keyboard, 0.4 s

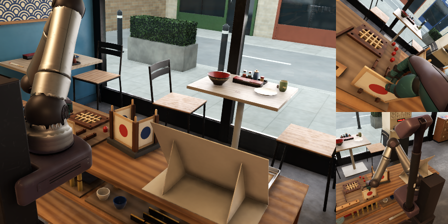R -427 591 1271, 7 99 10, 56 -12 82, 1, tips 15 39 125, 24 54 126, 6 55 125, -10 40 66, -22 39 60. Base. Camera 1580, 2 39 92, 100 -5 0

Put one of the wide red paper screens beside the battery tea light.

> r16 x1 thumb 1 6 -2 index 0 -3 -1 middle 0 -3 -2 ring 0 0 -5 little 1 1 -5
